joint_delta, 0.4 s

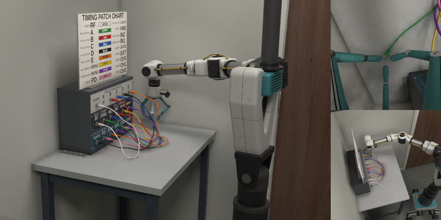R joints 85 41 -91 50 89 -82 -48, 706 -478 21, 0 0 -100, 54 84 0, 24, tips 0 -18 167, 16 9 168, -16 9 167. Torso joints 372. Base. Camera -414 1269 656, 50 -83 -26, -85 -52 2

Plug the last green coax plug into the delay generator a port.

R471524500563487527541500t500501499i500500500m500500500 B500500500
